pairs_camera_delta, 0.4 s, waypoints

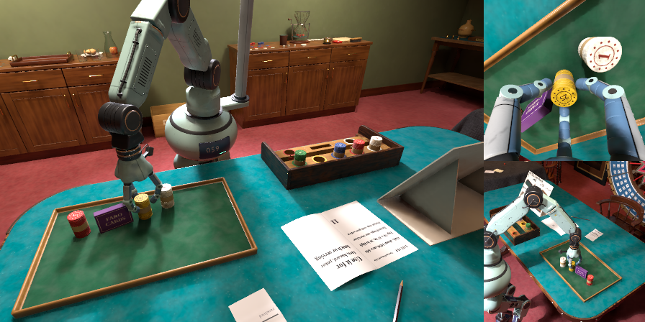R -286 114 783, 1 86 51, 75 33 -57, 43, tips 0 -30 146, 25 14 147, -26 15 146. Base. Camera 558, -2 -86 -51

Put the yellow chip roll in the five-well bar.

grip=-8 thumb thumb_x=+0 thumb_y=+1 thumb_z=+1 index index_x=-2 index_y=-1 index_z=-1 middle middle_x=+7 middle_y=-5 middle_z=+1 | base forward=+0 left=+0 turn_left=+0.0
